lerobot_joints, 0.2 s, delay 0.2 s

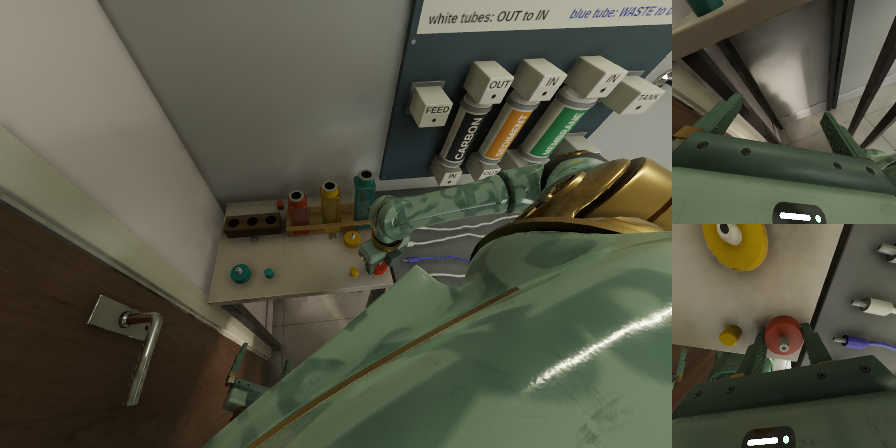R joints 13 68 -51 125 72 -87 -92, 260 -321 835, -1 -1 -100, -15 -99 1, 48. L joints -20 8 -26 83 127 -17 22, 285 34 726, 68 -62 -39, -73 -52 -46, 110. Torso joints 401. Base. Head -39 54. Camera 102 -46 1428, 46 -37 -81, -63 -78 0
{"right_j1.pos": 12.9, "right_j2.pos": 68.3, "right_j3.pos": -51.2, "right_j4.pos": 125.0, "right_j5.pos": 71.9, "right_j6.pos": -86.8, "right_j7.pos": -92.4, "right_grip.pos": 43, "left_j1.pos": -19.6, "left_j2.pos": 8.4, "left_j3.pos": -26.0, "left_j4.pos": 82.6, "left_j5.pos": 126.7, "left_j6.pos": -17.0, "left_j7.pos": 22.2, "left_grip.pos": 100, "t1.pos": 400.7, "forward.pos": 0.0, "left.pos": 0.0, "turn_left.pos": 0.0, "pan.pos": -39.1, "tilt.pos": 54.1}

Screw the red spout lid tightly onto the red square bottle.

{"right_j1.pos": 26.9, "right_j2.pos": 67.4, "right_j3.pos": -49.2, "right_j4.pos": 128.7, "right_j5.pos": 90.4, "right_j6.pos": -103.1, "right_j7.pos": -99.0, "right_grip.pos": 34, "left_j1.pos": -19.5, "left_j2.pos": 8.4, "left_j3.pos": -26.0, "left_j4.pos": 82.6, "left_j5.pos": 126.7, "left_j6.pos": -17.0, "left_j7.pos": 22.2, "left_grip.pos": 100, "t1.pos": 400.8, "forward.pos": 0.0, "left.pos": 0.0, "turn_left.pos": 0.0, "pan.pos": -39.1, "tilt.pos": 54.1}
